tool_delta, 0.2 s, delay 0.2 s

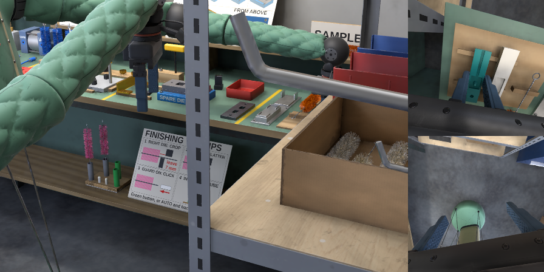R -120 422 1240, 0 100 0, -11 0 -99, 110. L 381 700 1837, 0 100 0, -88 0 48, 25. Base. Camera 726, 0 38 92, 100 1 0

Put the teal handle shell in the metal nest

R500500500500500500500 L501521463501500469475 B500500500
